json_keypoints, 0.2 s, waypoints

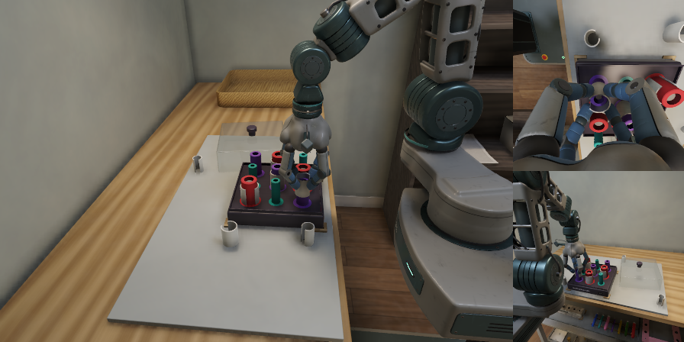R 360 -129 123, 1 -1 -100, 71 -70 1, 30, tips 0 -23 158, 24 0 158, 0 26 157, -26 0 157. Base. Camera 370 536 552, 12 -84 -52, -99 -12 -4
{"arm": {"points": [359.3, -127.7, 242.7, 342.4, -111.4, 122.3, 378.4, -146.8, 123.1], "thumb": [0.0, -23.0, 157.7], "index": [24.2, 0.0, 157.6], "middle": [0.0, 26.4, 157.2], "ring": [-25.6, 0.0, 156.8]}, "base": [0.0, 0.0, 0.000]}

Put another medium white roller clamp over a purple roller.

{"arm": {"points": [359.0, -127.5, 220.9, 347.5, -116.5, 100.7, 373.0, -141.5, 101.2], "thumb": [0.0, -15.7, 154.3], "index": [11.7, 0.0, 151.7], "middle": [0.0, 14.0, 152.2], "ring": [-15.2, 0.0, 152.6]}}
